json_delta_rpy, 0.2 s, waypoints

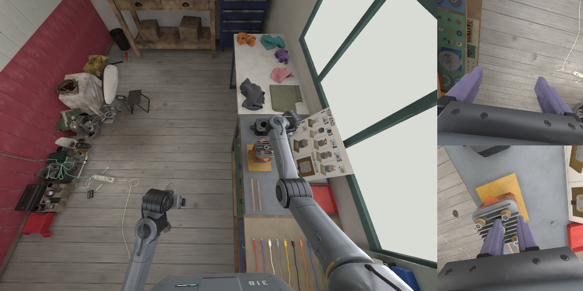R 576 -331 252, 0 1 -100, -20 -98 0, 26. L 251 201 288, 0 0 -100, 0 100 0, 94. Base. Head -2 66. Camera 219 -1 1008, 40 -1 -92, -3 -100 0

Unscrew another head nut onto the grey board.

{"right": {"position": {"x": 8.1, "y": 6.3, "z": -12.6}, "rotation": {"roll": -0.5, "pitch": 0.0, "yaw": -11.3}}, "left": {"position": {"x": -0.4, "y": -0.4, "z": -0.1}, "rotation": {"roll": -0.1, "pitch": 0.1, "yaw": 0.0}}, "base": {"forward": 0.1, "left": 0.1, "turn_left": 0.0}}
